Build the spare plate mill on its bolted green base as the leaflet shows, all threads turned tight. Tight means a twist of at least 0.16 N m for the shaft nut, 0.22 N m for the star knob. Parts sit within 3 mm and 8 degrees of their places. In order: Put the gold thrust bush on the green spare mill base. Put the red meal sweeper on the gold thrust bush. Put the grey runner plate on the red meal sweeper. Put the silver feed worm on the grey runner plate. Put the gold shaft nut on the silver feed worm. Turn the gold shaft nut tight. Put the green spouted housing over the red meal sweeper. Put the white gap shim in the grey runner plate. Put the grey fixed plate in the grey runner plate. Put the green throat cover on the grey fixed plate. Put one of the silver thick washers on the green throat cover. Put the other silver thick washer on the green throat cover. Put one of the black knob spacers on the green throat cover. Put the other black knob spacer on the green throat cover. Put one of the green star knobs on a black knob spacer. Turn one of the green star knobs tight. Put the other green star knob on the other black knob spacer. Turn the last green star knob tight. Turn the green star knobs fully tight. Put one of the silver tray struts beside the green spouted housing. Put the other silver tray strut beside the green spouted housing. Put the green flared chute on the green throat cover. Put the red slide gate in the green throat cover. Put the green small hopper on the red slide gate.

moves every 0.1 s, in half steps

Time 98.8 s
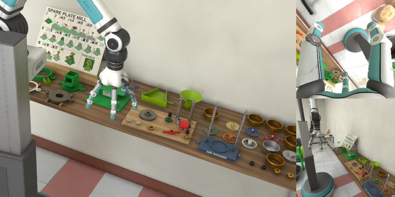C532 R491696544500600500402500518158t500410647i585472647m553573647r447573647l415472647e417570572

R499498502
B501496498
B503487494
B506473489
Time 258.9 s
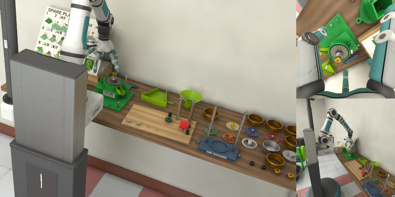C532 R467737694501600500539500592142t500420647i613463629m546564647r454564647l388464630e453614614

R390498493l499500499
R390512493
R390520493
R392526491500498500500
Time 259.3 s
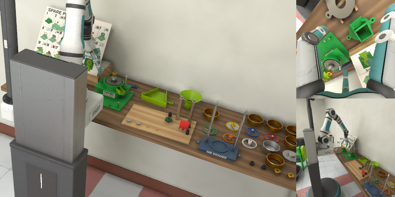C532 R443740693501600500539500592143t500420647i613463629m547564647r453564647l388464631e446613614

R393528493l498499498
R393530493500498503500
R393530493
R393530493l500500499
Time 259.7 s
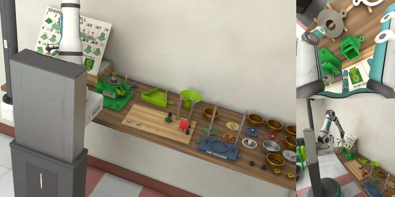C532 R420747692501600500537500593144t500420647i613463629m547564647r453564647l387463629e438615618

R393530493
R392528494502498501500
R393528493
R393528493l500500501
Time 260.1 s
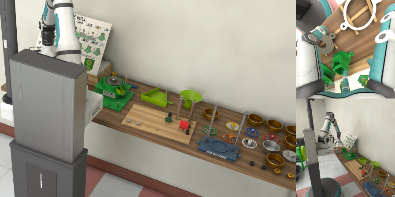C532 R397754691501600500537499593144t500420647i613463629m547564647r453564647l388464629e428620624

R393530493
R393530493500498503500l500500501
R409530493
R434534494
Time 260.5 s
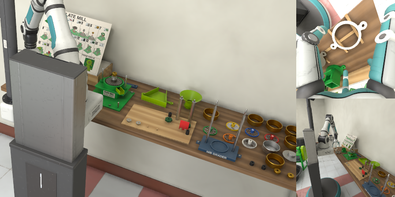C532 R375761691501600500536500593144t500420647i613463629m547564647r453564647l388464630e417626628

R464528496l499500499
R487512497
hold
Rl498499498
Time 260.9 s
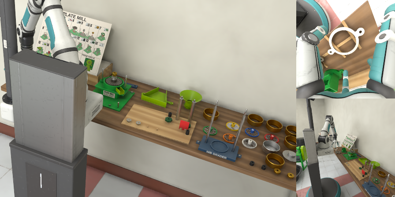C532 R372763690500600500536500593144t500420647i613463629m547564647r453564647l389464631e413629630

R503498500500500500500
hold
Rl500500499
hold
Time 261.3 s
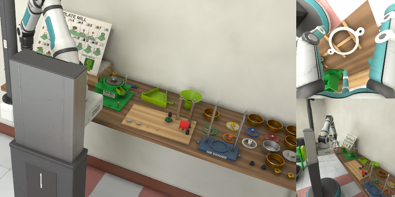C532 R372763691500600500536500593144t500420647i613463629m547564647r453564647l388464630e413629630

R501502496
R501522498l496499497
R501542498l496499496
R501556498
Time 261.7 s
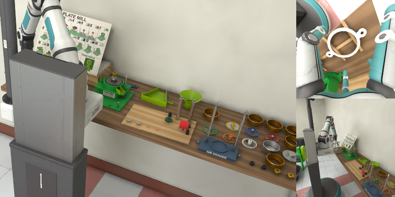C532 R372770691500600500536500593144t500420647i613463629m547564647r453564647l388464630e412632632

R501558498l499499499
R501548498
R503530503
R507512514
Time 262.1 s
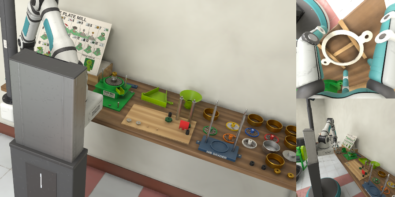C532 R372779691500600500536500593144t500420647i613463629m547564647r453564647l387463629e409637637

R510502522
R510498522
R508498518t500502500r500499500
R505496507t500505500m498497500r503496500
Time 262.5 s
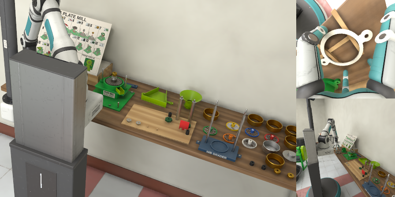C532 R374779696500600500536500593143t500421647i613463629m547564647r453564647l387463629e410639639

R501498496t500509500m496494500r505494500
R499498489t500510500m494492500r506492500
R498498487t500499500m500500499r500499500
R496496489t500502500i498501502m499498500r502497500l502501502
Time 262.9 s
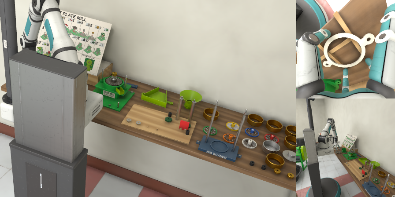C532 R374779694500600500536500593129t500427647i613463629m543559647r458558647l387463629e410639639

R498496490t500496500i500501500l500501500
R498498490t500502500i500500499m497496500r502497500
R498498490t500504500i501500499l499500499
Rt500503500m499500500r501499500
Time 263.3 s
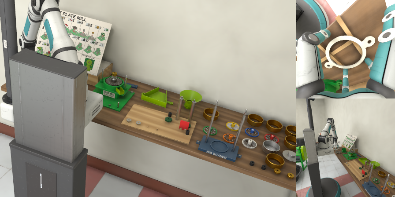C532 R373779693500600500536500593123t500430647i613464629m541556647r459556647l388464629e409638638

Rt500506500i498501502m498497500r503496500l503501503
Rt500501500i500499500m499498500r501498500l500499500
Rt500503500m498496500r503497500
Rt500502500i501499499m497496500r503496500
Rt500503500
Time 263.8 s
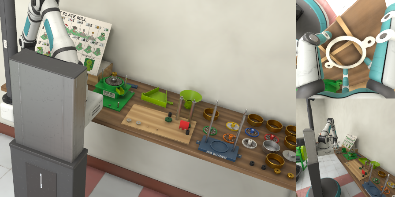C532 R373779693500600500536500593115t500433647i613463629m539553647r462552647l387463629e409638638

Rt500503500m497497500r503496500
Rt500503500m497496500r503496500
Rt500503500r503496500
Rt500499500m500500499r499500500
Rt500502500i499501501m499498500r501498500l501501501
Rt500507500i496502504m497495500r503495500l504502503
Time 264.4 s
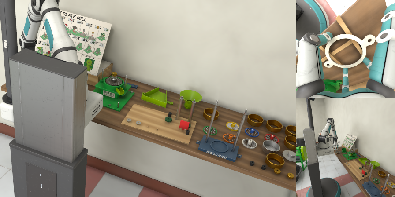C532 R373779693500600500536500593109t500435647i612463629m536550646r464549647l388463630e409638638

Ri494502505l507503506
Rt500507499i494502505m496495500r504494499
Ri494502505l506502505
Ri494502505l506502505
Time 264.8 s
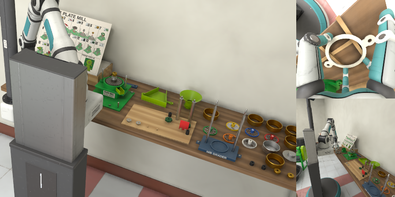C532 R373779693500600500536500593106t500437647i606466635m536549647r465548647l394466635e409638638

Ri494502505m496494500l506502504
R503494497i494502504r504495500l506502504
R503478497i497501502l506502504
R508458497l507502504
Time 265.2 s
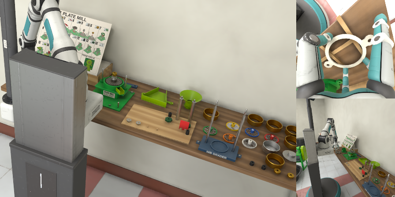C532 R373778693500600500536500593106t500437646i599468640m536549647r465548646l402468640e410637637

R537448497i497501502m496495500
R568446501
R591446502l503501502
R598446502
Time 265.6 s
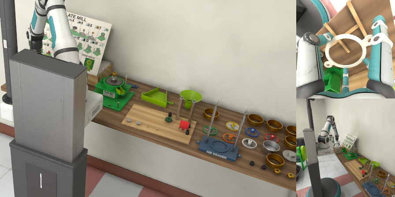C532 R385767693500600500536500593106t500437646i597469642m536549647r465548647l407470643e419628632

R599448501
R601450499
R603454499l500500499
R605456501
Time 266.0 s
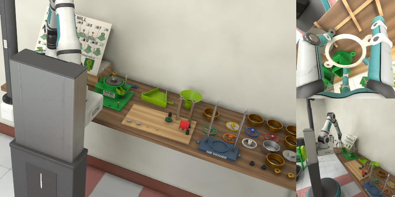C532 R407756693500600500536500593106t500437646i596469642m536549647r465548647l409470645e431620626

R607460502
R607464502l501500500
R608466500
R608466500
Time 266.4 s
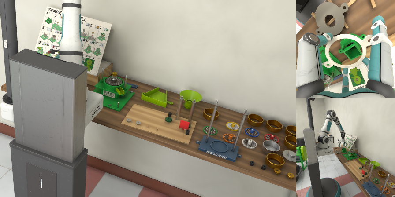C532 R430749694500600500536500593106t500437646i596469642m536549647r465548647l409471644e441616620

R608466500
R607466502
R609470502
R612478501
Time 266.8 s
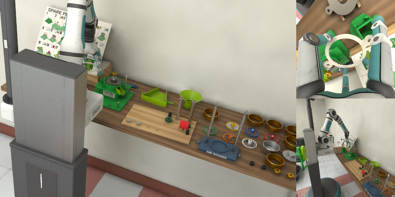C532 R453742694500600500536500593106t500437646i596469642m536549647r465548647l410471644e448614616

R612486501
R611492500
R609494502
R602498501
